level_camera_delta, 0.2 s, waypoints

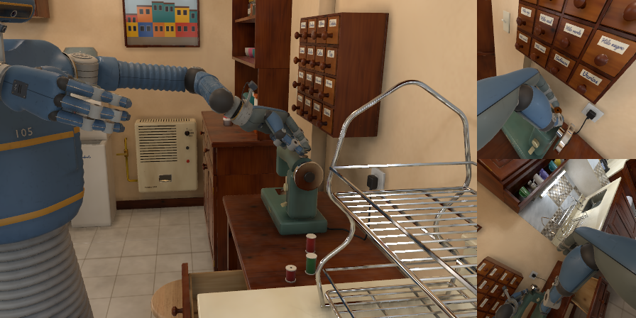R -320 146 1045, 75 27 60, 59 11 -80, 154, tips 26 -17 196, 37 167 199, 7 168 200, -22 168 194. L 215 361 1413, 67 64 -38, -49 0 -87, 9, tips 27 -51 198, 29 -100 200, 11 -72 103, -19 -68 92. Camera 1431, 0 27 96, 100 -1 0

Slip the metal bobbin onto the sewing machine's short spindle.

R500500500500500500500 L500510500500500500491t501495499i500506498m500500500r500500500
